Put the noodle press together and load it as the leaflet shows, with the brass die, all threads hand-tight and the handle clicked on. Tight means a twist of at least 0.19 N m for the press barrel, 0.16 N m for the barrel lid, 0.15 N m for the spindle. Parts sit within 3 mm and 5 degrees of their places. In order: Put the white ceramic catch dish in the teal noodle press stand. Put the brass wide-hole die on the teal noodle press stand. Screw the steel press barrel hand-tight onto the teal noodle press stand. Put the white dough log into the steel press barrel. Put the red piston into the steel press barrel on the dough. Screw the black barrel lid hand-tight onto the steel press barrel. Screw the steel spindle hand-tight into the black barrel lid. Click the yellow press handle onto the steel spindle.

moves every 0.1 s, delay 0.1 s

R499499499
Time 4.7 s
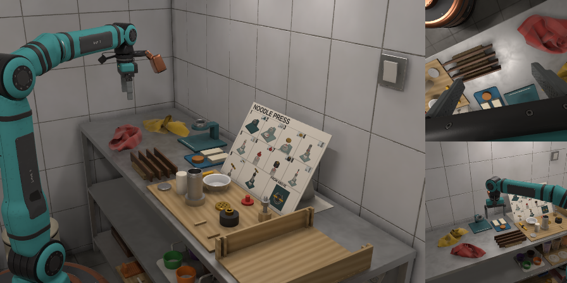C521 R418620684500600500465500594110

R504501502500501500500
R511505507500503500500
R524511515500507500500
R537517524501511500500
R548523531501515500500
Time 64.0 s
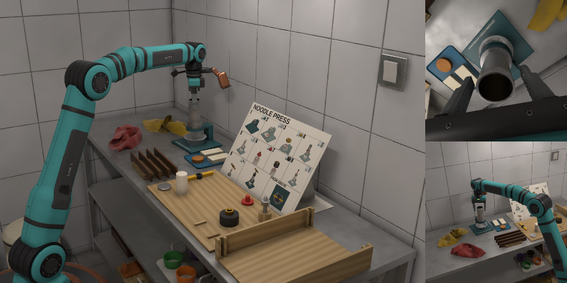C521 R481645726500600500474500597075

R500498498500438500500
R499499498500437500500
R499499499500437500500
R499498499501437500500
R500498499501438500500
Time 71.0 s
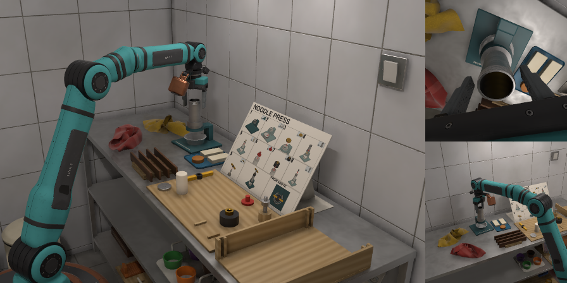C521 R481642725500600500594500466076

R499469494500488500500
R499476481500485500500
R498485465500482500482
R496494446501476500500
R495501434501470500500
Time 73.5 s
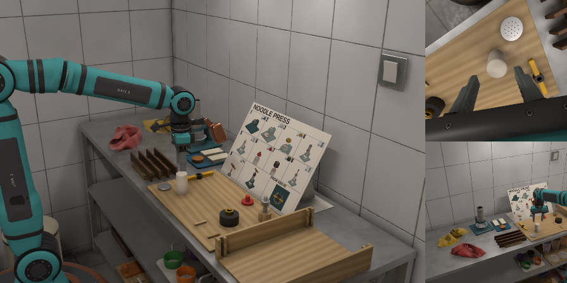C521 R475662608500600500477500597058

hold
hold
R499500500
hold
hold
R500499500
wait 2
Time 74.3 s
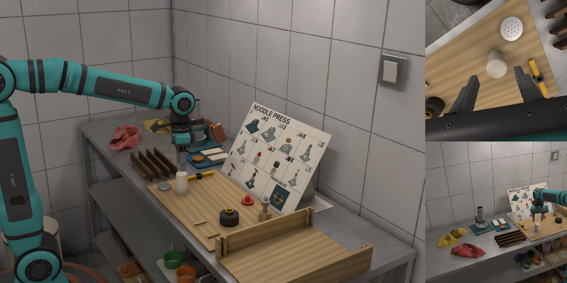C521 R475662608500600500477500597058

R499508500
R499516500
R499522500
R499520500
R499513500
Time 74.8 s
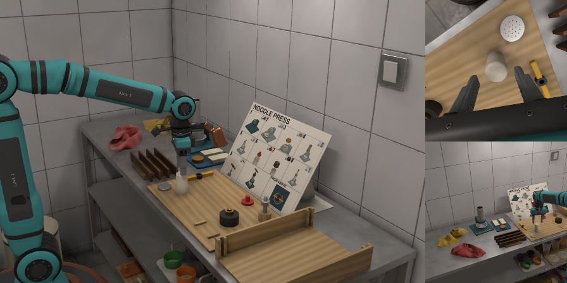C521 R475668608500600500477500597058

hold
hold
hold
R499499499500500499496
hold
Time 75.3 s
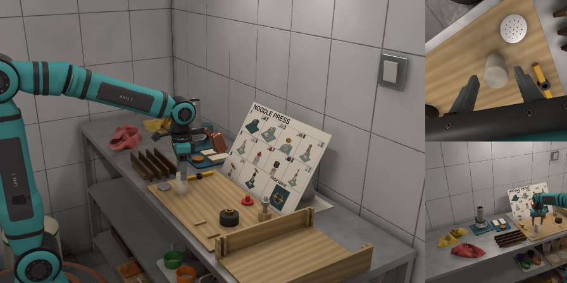C521 R475671608500600500477500597053

R499499499500500500496
hold
R499499500500500500496
hold
R499499500500500500496
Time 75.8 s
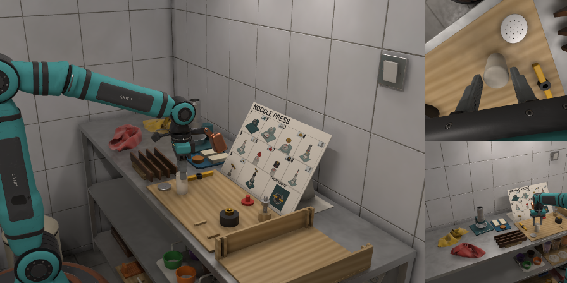C521 R475671608500600500477500597045

hold
R500499500500500500496
hold
R499498499501500500496
hold
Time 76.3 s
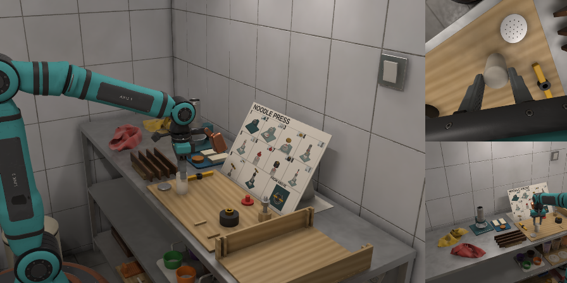C521 R475671608500600500477500597039

hold
R499499500
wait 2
R499490500
R499482500
R499475500
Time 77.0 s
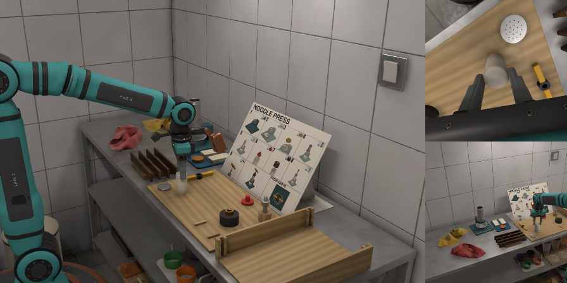C521 R475669608500600500477500597039

R500476499
R500483499
hold
hold
hold
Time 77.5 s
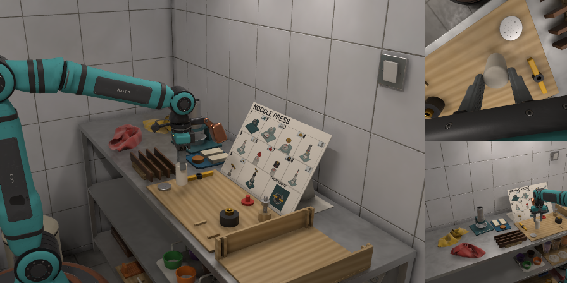C521 R475662608500600500477500597039

R500496509500498500500
R500492519500496500500
R501486536500492500500
R502481549500488500500
R503474560500484500500
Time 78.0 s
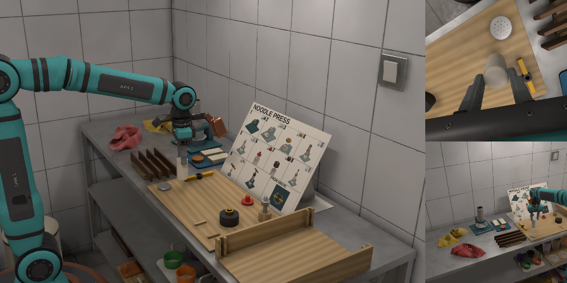C521 R476658619500600500468500595039

R503471565500482500500
R503469566501480500500
R503468566501479500500
R503467565501478500500
R503466566501477500500
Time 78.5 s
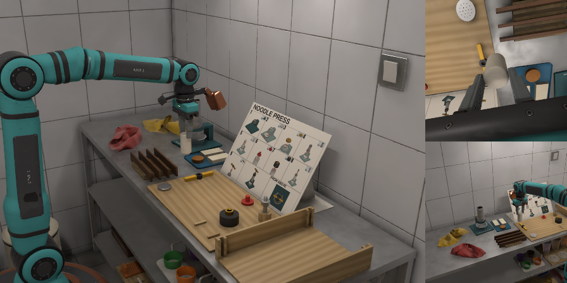C521 R477646646500600499443501582039

R503466565501477500500
R503466565501477500500
R504467565501477500500
R504467565500477501500
R504467565500478501500
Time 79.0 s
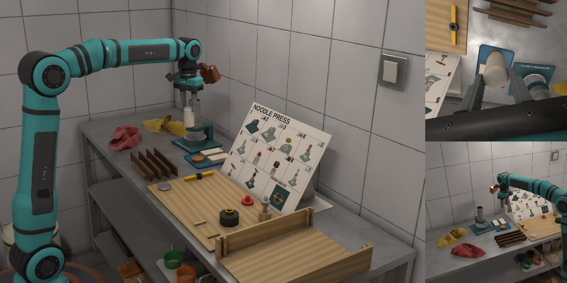C521 R479630680500600500415501552039

R503468565501478500500
R503469566501479500500
R504472566501480500500
R504477565500482500500
R504483560500484500500
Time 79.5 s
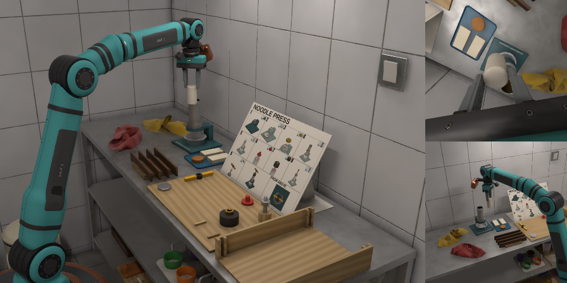C521 R480617711500600500402501522039

R502489547500488500500
R501495533501493501500
R501498516501497501500
R500499506501499500500
hold
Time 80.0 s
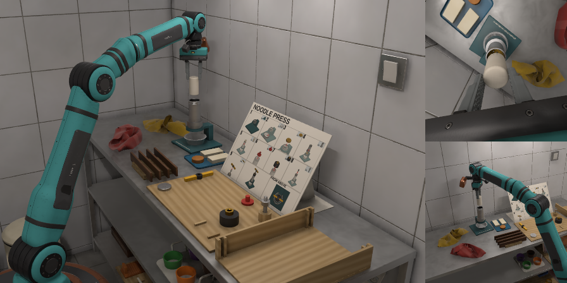C521 R481615726500600500401500510039

hold
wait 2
R500498498
R500497497
hold
R500498497
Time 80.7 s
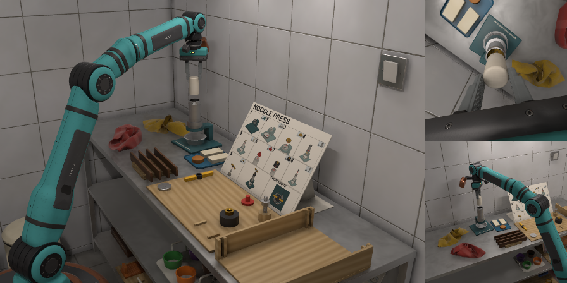C521 R481615726500600500401500510039

R500498498
hold
hold
hold
R499507499
R499515499
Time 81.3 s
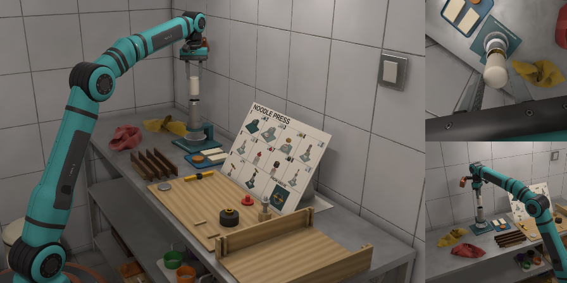C521 R481615725500600500401500510039

R499519499
R499516499
R499518498
R499523498
R499528498
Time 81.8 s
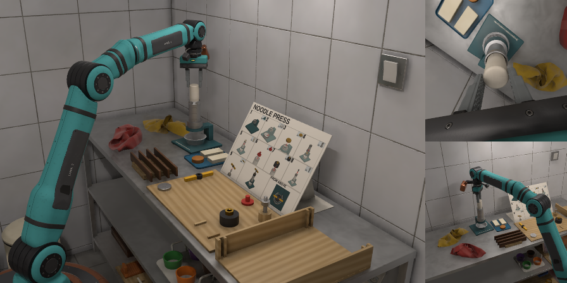C521 R481625725500600500401500510039

R499530499
R499526499
R499520499
R500511499
hold
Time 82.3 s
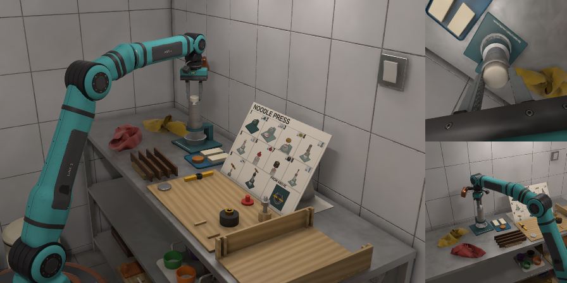C521 R481637725500600500401500510039

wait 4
R499498499
hold
hold
R499499499500500500514
R499499499500500500513
hold
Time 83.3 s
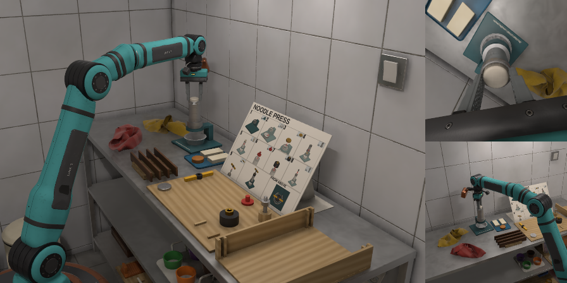C521 R481637725500600500401500510052

hold
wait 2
R500491497500499500500
R502485492
R506484478500498500500
R512490462500497500484
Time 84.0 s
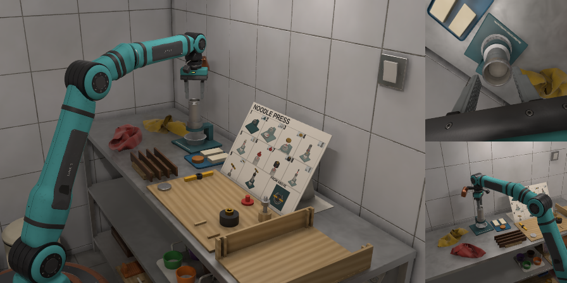C521 R482634723500600500400500509052

R518499446500496500500
R522506436500495500500
R523512432500494500500
R524515431500494500500
R523517431500494500500
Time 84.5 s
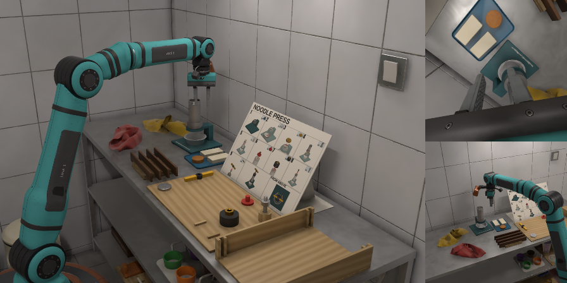C521 R492637695500600500400500501036

R523519431500494500500
R523520432500493499500
R523521432500493499500
R523521433499493499500
R524522433499493500500
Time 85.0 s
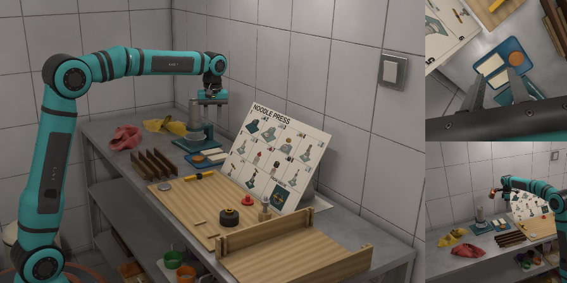C521 R503647664500600501401500490036

R524522433499493500500
R524522432500493500500
R523523433500493499500
R523523433499493499500
R523523433499493499500
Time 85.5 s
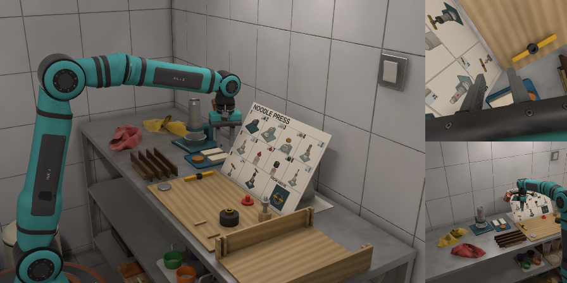C521 R515659634500600501402500478036

R523523433499494500500
R523523433499494500500
R523523434499494500500
R523521436499495499500
R521519441500495500500
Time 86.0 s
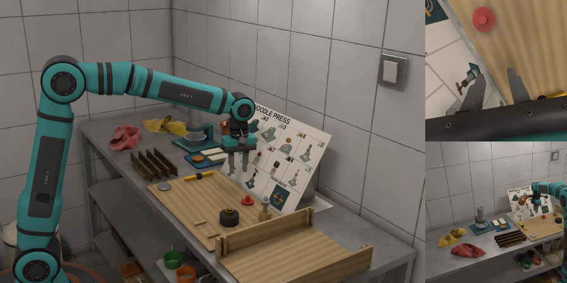C521 R526670603500600500405500469036

R516515453
R511510467499498500500
R506504483
R502500494
hold
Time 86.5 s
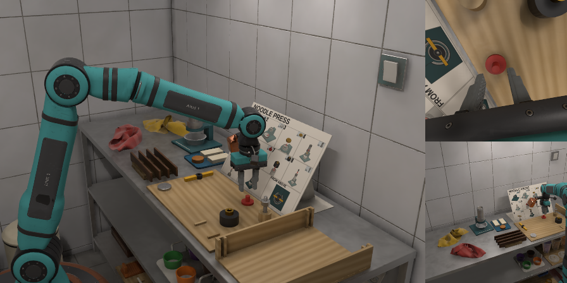C521 R531674589500600500406500466036

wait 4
R499499501
hold
hold
hold
R499506500
R499514500
